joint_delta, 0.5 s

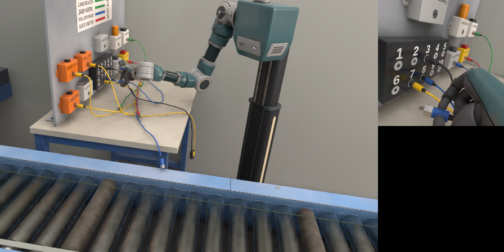R joints 8 14 -1 100 -53 -101 104, 465 -429 949, 28 -52 -81, -40 -83 40, 3, tips 17 33 108, 18 56 110, 7 45 62, -10 43 55, -22 42 50. Torso joints 804. Base. Camera 1139 989 1486, -56 -71 -43, -81 58 9

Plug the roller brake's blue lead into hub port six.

R634498530217433500648497t502523484i506475479m500500501r500500501l501500500
